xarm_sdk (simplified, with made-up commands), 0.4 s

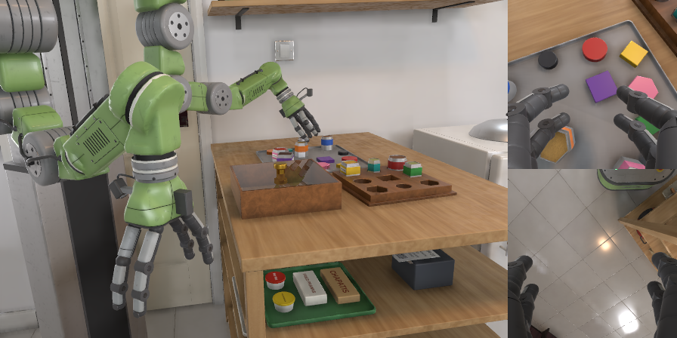R 451 -266 927, 0 0 -100, -1 100 0, 126, tips 18 -74 147, 18 74 147, -18 74 147, -18 -74 147. L 288 684 951, 56 14 -82, 24 -97 0, 51, tips 18 34 147, 18 -34 146, -18 -34 147, -18 34 147. Base. Camera 830 -648 1226, -49 83 -27, 87 50 -4
right.set_servo_cartesian([451.0, -265.7, 927.5, -179.8, -0.1, -179.5])
right.set_gripper_position(850)
right.move_thumb(18.4, -73.8, 146.7)
right.move_index(18.4, 73.7, 146.7)
right.move_middle(-18.4, 73.7, 146.7)
right.move_ring(-18.4, -73.7, 146.7)
left.set_servo_cartesian([287.7, 683.9, 951.4, 179.7, -35.0, 14.3])
left.set_gripper_position(346)
left.move_thumb(18.4, 33.8, 146.9)
left.move_index(18.4, -33.6, 146.4)
left.move_middle(-18.4, -34.1, 146.8)
left.move_ring(-18.4, 34.0, 146.9)
base.move(0.0, 0.0, 0.0)

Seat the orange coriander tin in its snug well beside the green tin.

right.set_servo_cartesian([451.2, -265.6, 927.4, -179.8, 0.0, -179.5])
left.set_servo_cartesian([243.7, 725.0, 944.1, 180.0, -34.9, 26.5])
left.move_thumb(18.4, 34.1, 146.8)
left.move_index(18.4, -33.7, 146.3)
left.move_middle(-18.4, -34.2, 146.7)
left.move_ring(-18.4, 34.4, 147.0)
